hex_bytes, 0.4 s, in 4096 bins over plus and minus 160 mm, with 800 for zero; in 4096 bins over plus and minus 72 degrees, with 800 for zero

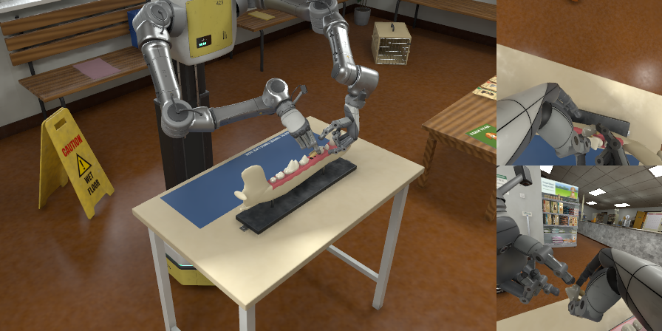R 211 842 1316, 54 82 -18, 5 -24 -97, 18, tips 14 25 134, 16 71 135, 7 48 68, -11 46 60. L 248 832 1326, -83 52 -21, -55 -83 11, 26, tips 14 -21 134, 17 -80 136, 6 -47 80, -11 -44 72. Base. Camera 1064, -1 57 82, 100 1 0

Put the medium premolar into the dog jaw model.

800800800800800800F7D8008008008008008008008008008008008007FE7FE92B8017FF81ADB080A7C4800803854801800800800800800800800800800
